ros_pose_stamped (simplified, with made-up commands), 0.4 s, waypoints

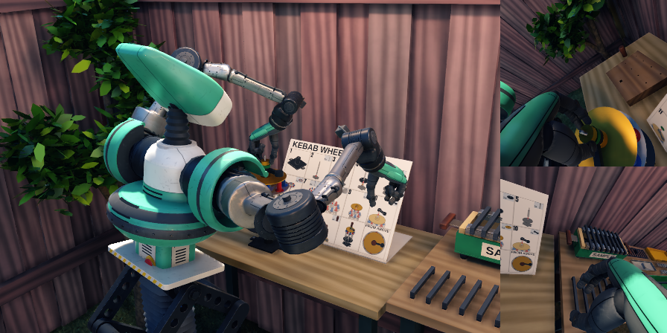R 391 -393 302, 5 16 -99, 94 -34 -1, 34, tips 15 22 124, 24 71 126, 6 71 126, -10 40 66, -22 39 59. L 407 52 301, 0 0 -100, 32 -95 0, 24, tips 15 -27 125, 24 -66 126, 6 -66 126, -10 -40 66, -22 -39 59. Base. Camera -680 -1113 888, 62 70 -36, 74 -67 -5
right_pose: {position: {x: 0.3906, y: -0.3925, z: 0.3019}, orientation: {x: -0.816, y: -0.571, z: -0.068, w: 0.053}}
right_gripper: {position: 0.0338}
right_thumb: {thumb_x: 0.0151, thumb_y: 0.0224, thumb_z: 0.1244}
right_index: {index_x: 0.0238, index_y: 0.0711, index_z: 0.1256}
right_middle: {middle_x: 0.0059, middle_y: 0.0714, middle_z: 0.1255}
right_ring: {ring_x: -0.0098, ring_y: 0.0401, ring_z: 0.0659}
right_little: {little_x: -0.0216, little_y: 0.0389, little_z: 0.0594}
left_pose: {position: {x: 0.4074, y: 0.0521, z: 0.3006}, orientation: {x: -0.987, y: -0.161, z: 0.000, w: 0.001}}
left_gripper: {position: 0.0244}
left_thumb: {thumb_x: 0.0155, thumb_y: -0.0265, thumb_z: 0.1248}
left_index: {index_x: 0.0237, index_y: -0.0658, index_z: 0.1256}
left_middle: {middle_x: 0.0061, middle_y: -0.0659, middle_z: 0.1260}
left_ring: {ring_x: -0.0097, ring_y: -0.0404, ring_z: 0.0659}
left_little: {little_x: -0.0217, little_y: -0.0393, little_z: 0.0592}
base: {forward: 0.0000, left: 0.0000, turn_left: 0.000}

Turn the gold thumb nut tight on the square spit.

right_pose: {position: {x: 0.3905, y: -0.3923, z: 0.3020}, orientation: {x: -0.816, y: -0.571, z: -0.068, w: 0.053}}
right_gripper: {position: 0.0336}
right_thumb: {thumb_x: 0.0153, thumb_y: 0.0232, thumb_z: 0.1244}
right_ring: {ring_x: -0.0099, ring_y: 0.0403, ring_z: 0.0658}
right_little: {little_x: -0.0209, little_y: 0.0396, little_z: 0.0586}
left_pose: {position: {x: 0.4069, y: 0.0524, z: 0.3004}, orientation: {x: -0.969, y: 0.246, z: 0.001, w: 0.001}}
left_gripper: {position: 0.0065}
left_thumb: {thumb_x: 0.0166, thumb_y: -0.0423, thumb_z: 0.1203}
left_index: {index_x: 0.0230, index_y: -0.0572, index_z: 0.1230}
left_middle: {middle_x: 0.0061, middle_y: -0.0565, middle_z: 0.1225}
left_ring: {ring_x: -0.0097, ring_y: -0.0404, ring_z: 0.0649}
left_little: {little_x: -0.0207, little_y: -0.0393, little_z: 0.0582}
base: {forward: 0.0000, left: 0.0001, turn_left: 0.000}
